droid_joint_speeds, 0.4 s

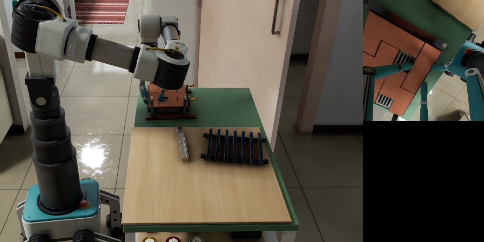R joints 78 16 -87 105 -106 93 94, 383 72 51, 0 -2 -100, -99 10 0, 45, tips 0 -34 199, 22 14 199, -22 14 199. Torso joints 310. Camera 264 -1342 840, 14 83 -53, 99 -16 2

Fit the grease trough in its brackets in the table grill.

[0.14, 0.03, 0.13, 0.08, 0.18, 0.14, 0.02, 0.74, 0.000, 0.007, 0.000, 0.001, -0.002, 0.002, 0.000, -0.004, 0.002, 0.000]
